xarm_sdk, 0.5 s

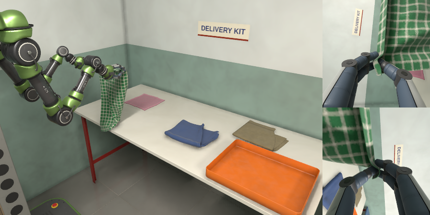R 665 -175 1238, 99 1 -14, 14 0 99, 0, tips 0 -4 145, 12 4 146, -12 2 147. L 665 111 1239, 84 -54 -12, -14 0 -99, 0, tips 0 4 145, 12 -4 147, -12 -4 147. Base. Camera -308 -1394 1704, 67 61 -43, 67 -74 -2
right.set_servo_cartesian([665.3, -174.8, 1238.5, 98.2, -0.1, 90.6])
right.set_gripper_position(0)
right.move_thumb(0.0, -4.0, 144.6)
right.move_index(11.5, 4.4, 146.4)
right.move_middle(-11.5, 2.4, 146.7)
left.set_servo_cartesian([665.3, 110.6, 1239.1, -96.8, -4.5, -122.1])
left.set_gripper_position(0)
left.move_thumb(0.0, 3.5, 145.3)
left.move_index(11.5, -3.6, 147.1)
left.move_middle(-11.5, -3.9, 147.1)
base.move(0.0, 0.0, 0.0)

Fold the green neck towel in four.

right.set_servo_cartesian([665.8, -175.1, 1291.7, 98.2, -0.1, 90.6])
right.move_thumb(0.0, 22.0, 127.8)
right.move_index(11.5, -16.5, 135.2)
right.move_middle(-11.5, -19.6, 134.7)
left.set_servo_cartesian([665.2, 111.0, 1292.2, -96.8, -4.4, -122.1])
left.move_thumb(0.0, -23.4, 127.9)
left.move_index(11.5, 19.2, 134.1)
left.move_middle(-11.5, 19.0, 134.4)
